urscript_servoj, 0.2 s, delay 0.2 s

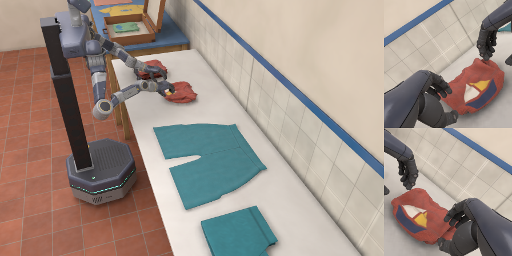R joints 92 57 -109 115 29 -27 30, 489 -230 76, 42 18 -89, 87 20 45, 33, tips 15 23 124, 21 72 125, 4 71 125, -13 72 122, -27 74 109. L joints 22 50 -94 102 -8 -62 74, 497 -75 74, 40 -23 -89, -84 30 -45, 34, tips 15 -22 124, 21 -72 125, 4 -72 125, -13 -72 122, -28 -74 109. Torso joints 542. Base. Camera -66 -1987 1226, 30 73 -62, 93 -37 1
servoj([1.6124, 0.9888, -1.9096, 2.0081, 0.5044, -0.4793, 0.5311]) # right
rq_move(167) # right
set_thumb([0.015, 0.023, 0.124]) # right
set_index([0.021, 0.072, 0.125]) # right
set_middle([0.004, 0.071, 0.125]) # right
set_ring([-0.013, 0.072, 0.122]) # right
set_little([-0.027, 0.074, 0.109]) # right
servoj([0.3917, 0.8681, -1.6470, 1.7849, -0.1342, -1.0884, 1.2863]) # left
rq_move(164) # left
set_thumb([0.015, -0.022, 0.124]) # left
set_index([0.021, -0.072, 0.125]) # left
set_middle([0.004, -0.072, 0.125]) # left
set_ring([-0.013, -0.072, 0.122]) # left
set_little([-0.028, -0.074, 0.109]) # left
set_torso([0.542])
set_base([0.000, 0.000, 0.0000])

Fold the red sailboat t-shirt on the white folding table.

servoj([1.4499, 1.1562, -1.7781, 1.9562, 0.7031, -0.5920, 0.5770]) # right
rq_move(168) # right
set_index([0.021, 0.071, 0.125]) # right
set_little([-0.027, 0.073, 0.109]) # right
servoj([0.3802, 1.0017, -1.5520, 1.7638, 0.1543, -1.1130, 1.1780]) # left
rq_move(166) # left
set_thumb([0.015, -0.023, 0.124]) # left
set_index([0.021, -0.071, 0.125]) # left
set_middle([0.004, -0.071, 0.125]) # left
set_base([0.000, 0.000, 0.0002])
